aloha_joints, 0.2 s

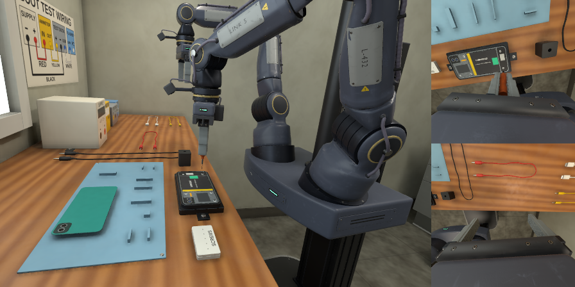R joints -5 -1 -13 91 -20 88 -8, 362 -361 1070, 0 0 -100, 0 -100 0, 110. L joints -8 33 33 105 -37 65 -140, 385 26 908, 0 0 -100, -36 -93 0, 14. Torso joints 437. Camera 550 571 1085, -33 -90 -27, -94 32 7
[-0.143, 0.584, 0.583, 1.839, -0.647, 1.141, -2.451, 0.12, -0.089, -0.025, -0.229, 1.585, -0.353, 1.533, -0.135, 1.00, 0.437]

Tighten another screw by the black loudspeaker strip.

[-0.212, 0.566, 0.488, 1.822, -0.593, 1.125, -2.057, 0.00, -0.089, -0.025, -0.229, 1.584, -0.353, 1.533, -0.136, 1.00, 0.437]
